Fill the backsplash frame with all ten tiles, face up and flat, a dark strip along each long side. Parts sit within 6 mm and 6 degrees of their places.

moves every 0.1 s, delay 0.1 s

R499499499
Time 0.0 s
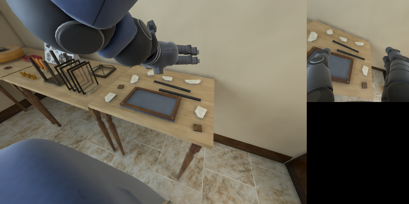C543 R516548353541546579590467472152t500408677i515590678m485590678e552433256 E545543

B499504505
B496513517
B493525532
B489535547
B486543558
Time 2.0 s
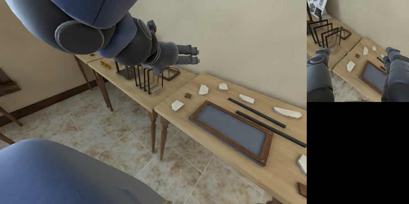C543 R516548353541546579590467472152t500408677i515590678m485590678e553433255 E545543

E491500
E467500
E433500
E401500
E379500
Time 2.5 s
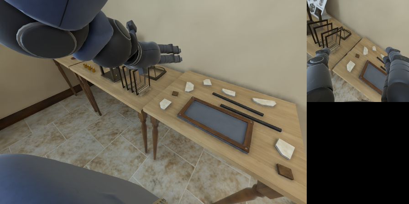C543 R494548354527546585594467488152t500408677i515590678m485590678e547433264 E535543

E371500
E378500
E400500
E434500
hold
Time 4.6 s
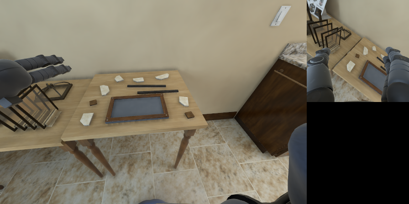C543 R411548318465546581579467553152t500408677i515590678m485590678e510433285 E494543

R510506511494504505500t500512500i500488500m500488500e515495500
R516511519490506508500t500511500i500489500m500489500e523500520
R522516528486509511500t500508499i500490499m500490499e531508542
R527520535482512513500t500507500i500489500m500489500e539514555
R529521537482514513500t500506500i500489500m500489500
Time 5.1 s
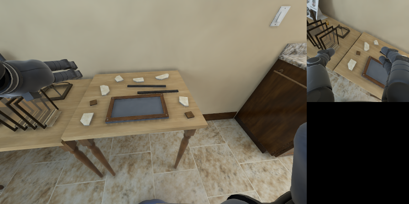C543 R418553328467554577587485548131t500422677i515576679m485576679e520433293 E494543

R529520535482515513500t500506500i500489500m500489500
R528520534482516512500t500507500i500489500m500489500
R528520535483517511500t500507500i500489500m500489500
R527520535484517510500t500508500i500489500m500489500e543527541
R526520535484517510500t500508500i500488500m500488500e544528537
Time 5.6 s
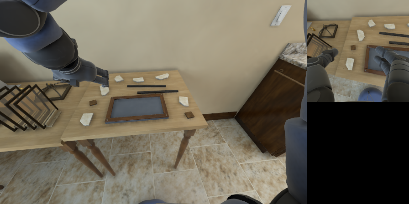C543 R434565347472571565596521519105t500432677i515559678m485559678e544445321 E494543

R527520536484519510500t500509500i500488497m500488497e543530535
R527520536484519509500t500509500i500488492m500488492e540531532
R527520535485519507500t500509500i500488486m500488486
R528521535485520507500t500509500i500489485m500489485
R527521536485521506500t500510495i500497493m500497493
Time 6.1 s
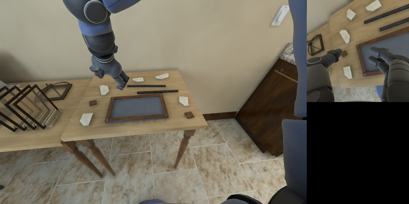C543 R450577367479584549590537476073t500445677i515540671m485540671e566460339 E494543

R527520536486522505500t500512490i500497495m500497495
R526520535487522505500t500512485e523527516
R527521536487522504500t500511490i500499498m500499498
R527520536487522503500t500508499i500495497m500495497
R528521537487523502500t500499499i500500499m500500499
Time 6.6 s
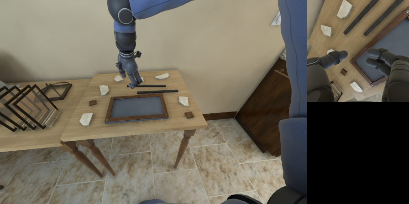C543 R466590388486594532566533432048t500463664i515534661m485534661e581476349 E494543

R527520536488523500500t500500495
R526520535489523499500t500500497i500499500m500499500e501522513
R526520536489524499500t500506498i500495499m500495499e499522513
R527520536489524498500t500500499i500501501m500501501e496523513
R524516531491521497500t500499498
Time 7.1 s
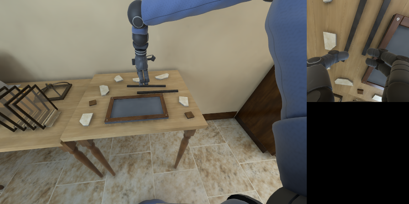C543 R481602408494599512527513405043t500466661i515531659m485531659e585490357 E494543

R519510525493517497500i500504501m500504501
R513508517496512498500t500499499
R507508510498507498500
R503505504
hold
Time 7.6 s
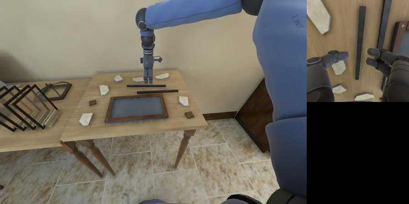C543 R491609420499600500499500400046t500465659i515534660m485534660e581498361 E494543

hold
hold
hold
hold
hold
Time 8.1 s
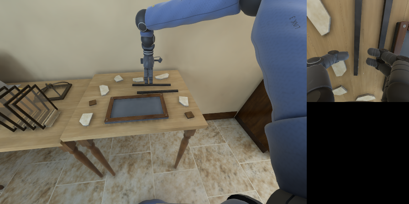C543 R492610421500600500499500400046t500465659i515534660m485534660e581498361 E494543

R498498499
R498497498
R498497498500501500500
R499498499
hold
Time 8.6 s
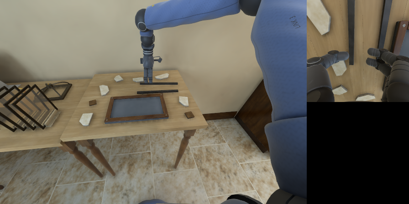C543 R491609420500600500498500400046t500465659i515534660m485534660e581498361 E494543

hold
R507498501t500503500i500495500m500495500
R517498504500499500500
R529498507t500503500i500495500m500495500
R536500509500499500500t500503499i500499499m500499499e523501495
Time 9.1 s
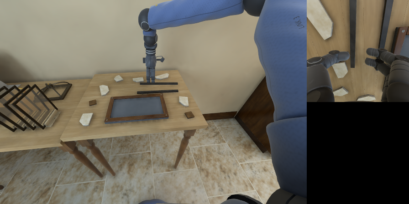C543 R497609422500600500499500400040t500467659i515530660m485530660e584498361 E494543

R531504508501499500500t500506499i500497499m500497499
R520506505t500501500i500499500m500499500
R509505502t500502499i500497499m500497499
Rt500498500i500501500m500501500
Rt500500501i500500501m500500501
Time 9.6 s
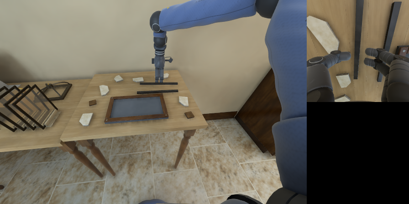C543 R509612426500600500500500400034t500471658i515527659m485527659e593499359 E494543

Rt500500501i500501501m500501501
hold
hold
R500506499500499500500t500504500i500496500m500496500
R501514499t500505500i500495500m500495500
R501515499t500505500i500495500m500495500
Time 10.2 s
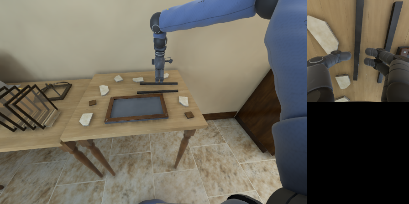C543 R509614426500600500501500400032t500472659i515526660m485526660e593500359 E494543

R500511499500499500500t500503500i500495500m500495500
R499506499t500502500i500495500m500495500
R499503499t500502500i500495500m500495500
R500501499t500503500i500495500m500495500
R500500499t500504500i500495500m500495500
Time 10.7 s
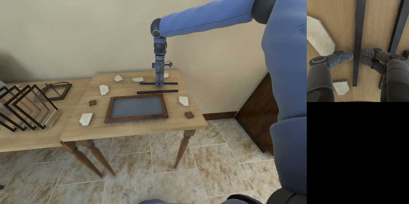C543 R509619426500600500502500400020t500477659i515519660m485519660e594503360 E494543

Rt500504500i500495500m500495500
Rt500504500i500495500m500495500
Rt500504500i500495500m500495500
Rt500499500i500499500m500498500
R499498499t500502498i500498498m500498498
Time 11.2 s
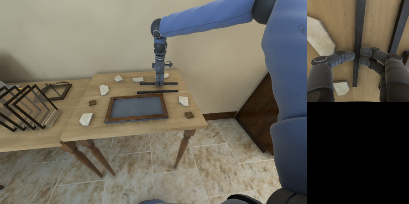C543 R509619426500600500502500400010t500481660i515514661m485514661e594503360 E494543

Rt500504496i500496497m500497497
R499498499t500507496i500496497m500496497
R499497499
Ri500495498m500495498
Rt500507496
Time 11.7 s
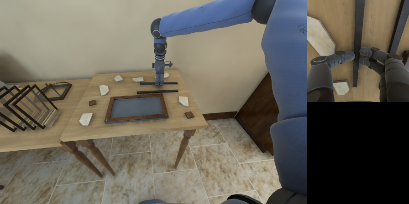C543 R509619426500600500502500400010t500481659i515514660m485514660e594503360 E494543

hold
hold
R498488496
R495478492
R488474483500499499500e494485495
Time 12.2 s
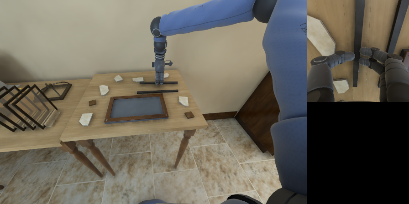C543 R509616425500600500502500400010t500481659i515514660m485514661e594502360 E494543

R480477474e492485496
R472483463500498499500e491488497
R468489456500498499500e484479494
R466495453499497499500e480479494
R465497453499497499500e482488498
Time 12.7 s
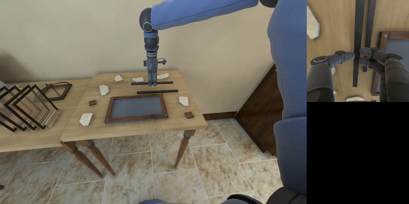C543 R496608407502600501505501400010t500481659i515514660m485514661e589492356 E494543

R466499453m500494497e483497502
R468498455499498500500e483498503
R471499459499497500500e482499503
R475500465
R481504475500499500500
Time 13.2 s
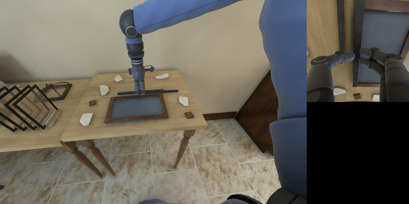C543 R479608383503600501509500400010t500481659i515514660m485514661e579487356 E494543

R489508485500499500500
R495505493499499500500
R498501497
hold
hold
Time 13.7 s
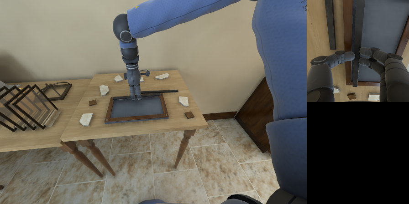C543 R475611377503600500510500401010t500481659i515514660m485514661e575488357 E494543

hold
R500502502
R501506504500499500500
R500508502
R499506500
R498504500
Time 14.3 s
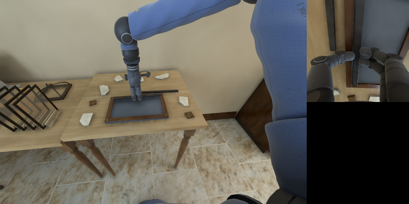C543 R475614379503600500511499401010t500481659i515514660m485514661e575490359 E494543

R497502500
R496501500
R497500500
R498500500
R499500500501500501500
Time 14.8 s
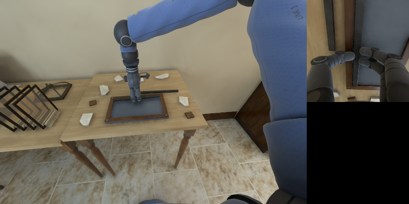C543 R474616379503600500511500401010t500481659i515514660m485514661e573492359 E494543

R500500500500500502500
R500500500500500502500
hold
hold
hold
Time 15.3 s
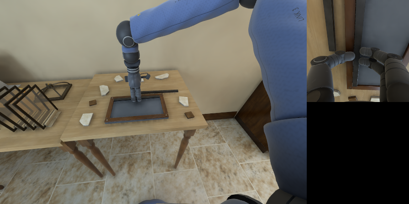C543 R474616380500600500511500401010t500481659i515514661m485514661e575493360 E494543

Ri500495498m500493496
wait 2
R499500499t500504498i500498499m500496498
Rt500501500i500500499m500499500
R500496499t500498500i500502500m500502500
R499490499t500497500i500503500m500503500
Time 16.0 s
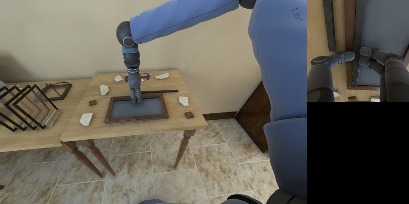C543 R474617380500600500511500401011t500481659i515514660m485514661e576493360 E494543

R496484497500502500500t500495500i500507500m500507500e498491496
R492480495500505500500t500487502i500514500m500514500
R482480490500512500500t500484502i500521503m500521503
R470485484500520500500t500482511i500525516m500526516
R458492477500528499500t500484515i500516515m500516515
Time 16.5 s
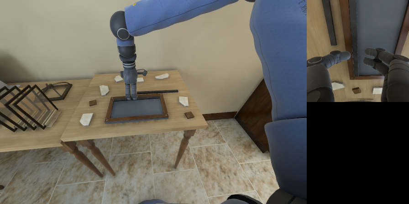C543 R468608377500600500497500400041t500466661i515530662m485530663e573489358 E494543

R451497473500533499500e457507506
R448499471500535500500i500504504m500504504e456510506
R448499471500536500500t500498502i500503502m500503502e454512505
R448499471500537500500e451500497
R447499470500537500500e449496492
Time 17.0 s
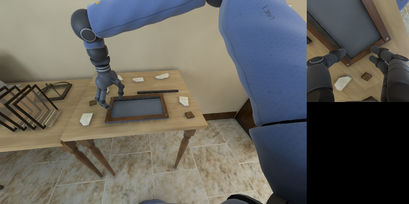C543 R442607362501600500437501422071t500453676i515546677m485546677e550492361 E494543

R447498471500536501500e451497491
R449500471500535501500e451496488
R455502475500531501500e457503491
R463506479500526500500e465514497
R474510486500519501500e475517501
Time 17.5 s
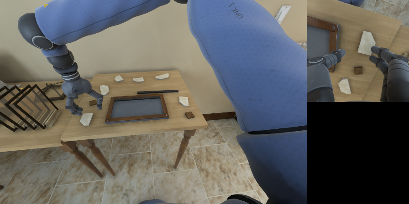C543 R415608347501600500403501476071t500453676i515546677m485546678e522490355 E494543

R484511491500511501500
R493505495500505501500
hold
hold
hold
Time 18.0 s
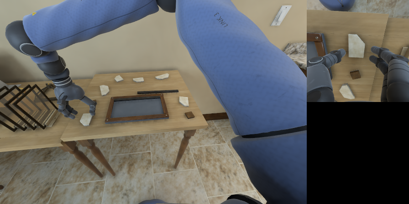C543 R409612344500600500400500491071t500453676i515546677m485546678e514495355 E494543

hold
hold
R500500499
R501500499
hold
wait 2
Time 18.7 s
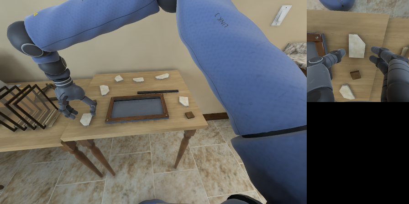C543 R409612344500600500400500491071t500453676i515546677m485546678e515495355 E494543

R501508498t500505493i500495493m500495493
R503516497
R503517497t500505493i500495493m500496493
R502513498t500504493i500496493m500496493
R501509498t500503494i500496493m500496493
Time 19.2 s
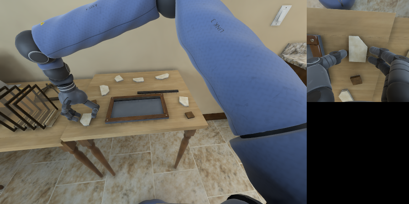C543 R410618343500600500400500491060t500458669i515540670m485541670e515499357 E494543

R500505499i500496493m500496493
R500502499t500501497i500496494m500496494
Rt500502497i500496496m500496496
Rt500502497i500496498m500496498
Rt500503497i500496499m500496499
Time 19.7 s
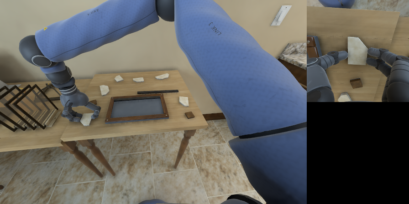C543 R410621343500600500400500491049t500462661i515534661m485534661e514501358 E494543

Rt500503498i500494499
Rt500501501i500498499m500501499
Rt500503501i500497499m500500499
R500499499i500498499m500500499
Rt500504498i500497499m500498499
R499499499t500503498i500496499
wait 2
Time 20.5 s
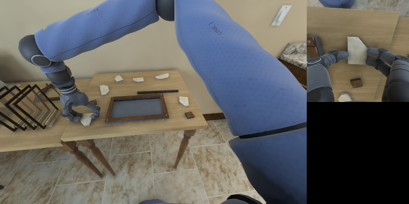C543 R410620343500600500400500491045t500464660i515532660m485532660e514501358 E494543

Rt500504498m500498499
Rt500505498i500495498m500497499
hold
R500498499
R501496500500499500500t500506498i500494498m500496499
R502488501500497499500
R505480502501494499500e505484494
R512476506501485500500e512478493
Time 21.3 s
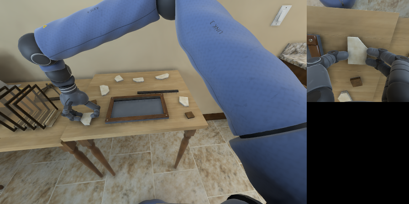C543 R411618343500600500401500488045t500464660i515531660m485532660e515499357 E494543

R520477511500476499500e520477495
R529482517500467498500e525477495
R535488521501460498500e529477495
R536494521501457499500e529479495
R536497521501456498500e529480495
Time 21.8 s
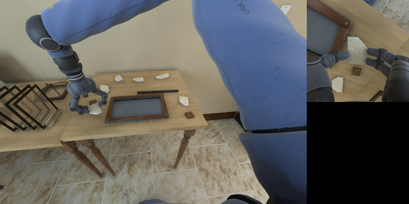C543 R424608351502600502419503441045t500464660i515531660m485532660e526486353 E494543

R536498522502456498500e529482495
R536499521502457499500e531484495
R532502518501462499500e528488496
R526504515501469500500e523493498
R518508510501478500500
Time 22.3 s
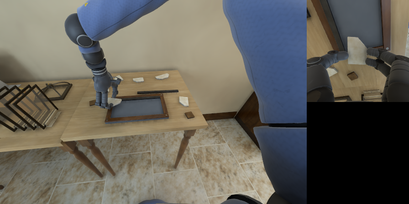C543 R443608363501600506487506401045t500464660i515531660m485532660e543476350 E494543

R511509506501486500500
R504506502501493499500
hold
hold
R500498499
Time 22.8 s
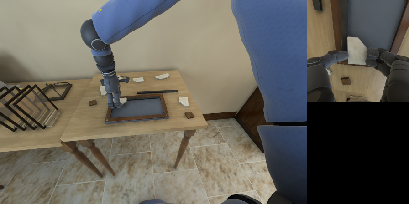C543 R449612367500600507512507401045t500464660i515531660m485532660e547476350 E494543

hold
hold
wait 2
R499499499
R498499499
hold
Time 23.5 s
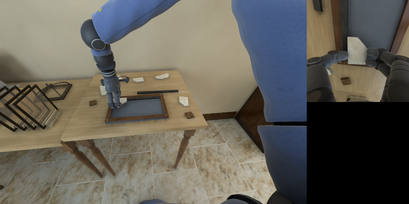C543 R449612367500600507511507401045t500464660i515531660m485532660e547476351 E494543

hold
hold
R499502500500501500500
R500506500
R500507500
R499506500
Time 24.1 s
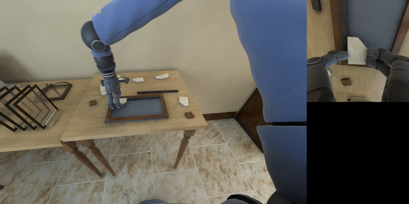C543 R449614367500600507511507401045t500464660i515531660m485532660e547477351 E494543

R499505500
R498503500
R497501501
R497500501
hold
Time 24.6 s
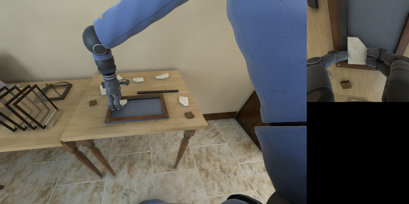C543 R448617368500600507511507401045t500464660i515531660m485532660e546479353 E494543

R498499500
hold
hold
Ri500493497m500495498
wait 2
R498500500t500503499i500496499m500497499
Rt500501500i500500501m500500501
R498497500t500499501i500502500m500502500
R498492500t500497505i500503500m500503502
R500484502t500496507i500504502m500504504
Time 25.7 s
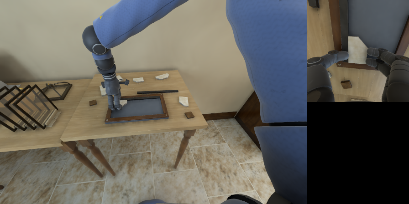C543 R448616368500600507511507401046t500464660i515533661m485533660e546479353 E494543

R502479506t500490515i500512515m500511515e507490493
R506480518t500491513i500512517m500511516e509492495
R509484530499499500500e510497499
R513491542498498500500t500497503m500503505e510502503
R516497551498497500500t500496501e508507505
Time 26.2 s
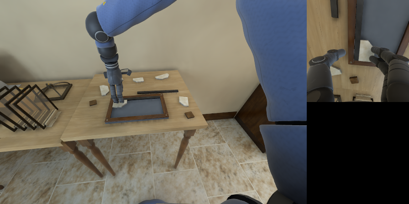C543 R451607379500600506512506401071t500453677i515547677m485546677e550475350 E494543

R518499554499497500500t500499499e505509506
R518499554500498500500t500501499e502510507
R518499554500498500500t500502499e498511507
R518499554499497499500e494512507
R518499554e493517511
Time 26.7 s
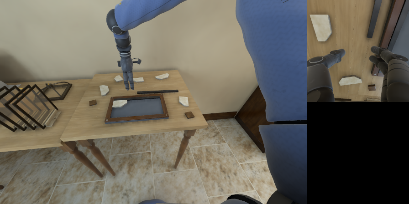C543 R462607409499600502517502401072t500452676i515546678m485546678e552478353 E494543

R517500553500498500500e495524515
R515504547500497500500e494528516
R513506539e494530516
R508509526501499499500e493525513
R504510515
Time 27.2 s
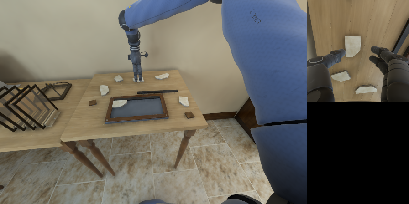C543 R470609435499600500521500402072t500452676i515546678m485546678e550490359 E494543

R501505506
hold
hold
R499499499500500500500
R499499499
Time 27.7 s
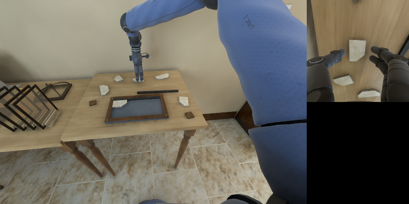C543 R471611438500600500521500402072t500452676i515546678m485546678e549494361 E494543

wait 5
R499498499
hold
hold
hold
R500507499500499500500t500505493i500495493m500495493
R500515500
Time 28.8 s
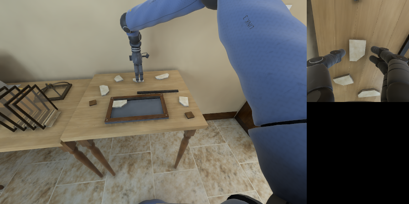C543 R471611438500600500521500402072t500452676i515546678m485546678e549494361 E494543

R499516501t500504493i500496493m500496493
R499512500t500504493i500497493m500496493e499516507
R499507499t500504494i500496493m500496493e502516507
R500504499500499500500t500503495i500496493m500496493e502514506
R500501499t500501496i500496493m500496493
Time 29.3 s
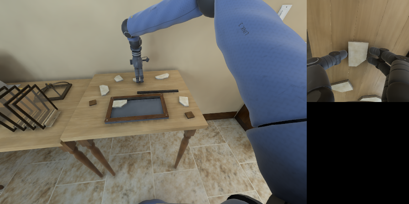C543 R471619439500600500522500403055t500460666i515538667m485538667e549500364 E494543

R499501498t500501497i500496495m500496495
Rt500501497i500496497m500496497
Rt500502497i500496499m500496499
Rt500503498i500495500m500495500
R500498499t500504499i500495500m500495500
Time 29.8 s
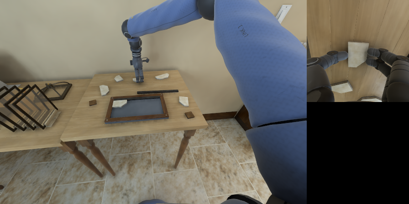C543 R471619439500600500523500403047t500463660i515532660m485532660e550501365 E494543

Rt500500501i500499500m500499500
R499497499t500503500i500499499m500499499
Rt500505498i500497498m500497498
Rt500507498i500495498m500495498
hold
